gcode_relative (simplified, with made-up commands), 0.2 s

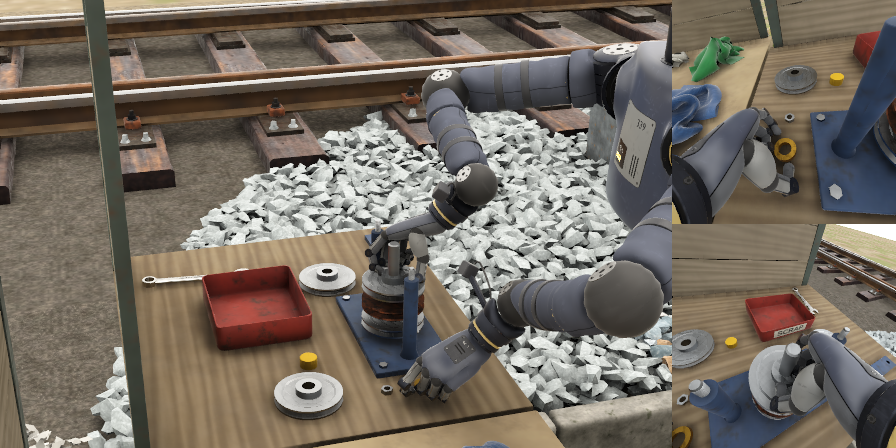R 514 -10 105, 25 36 -90, 82 -57 0, 21, tips 16 22 106, 17 73 107, 6 43 72, -10 40 64, -21 39 58. L 482 165 2, 22 -38 -90, -86 -52 0, 31, tips 15 -15 108, 16 -78 108, 6 -43 67, -10 -42 59, -21 -41 53. Base. Camera 714 1506 929, -6 -90 -42, -100 7 -1

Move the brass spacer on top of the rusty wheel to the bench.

T1 G91 G1 X0.0 Y0.0 Z0.0 A0.0 B0.0 C0.0 S5.8
T1 M100 (thumb) 1.1 5.5 -3.1
T1 M100 (index) 1.2 -4.1 -3.4
T1 M100 (middle) 0.0 0.1 -1.7
T1 M100 (ring) 0.0 0.0 -1.7
T1 M100 (little) 0.1 0.0 -1.4
T2 G91 G1 X-0.3 Y0.3 Z15.7 A0.0 B0.0 C0.0 S30.4
T2 M100 (thumb) 0.2 -2.0 -1.2
T2 M100 (index) 0.0 2.2 0.1
T2 M100 (middle) 0.0 -0.6 3.0
T2 M100 (ring) 0.1 0.6 3.8
T2 M100 (little) 0.2 1.5 2.6
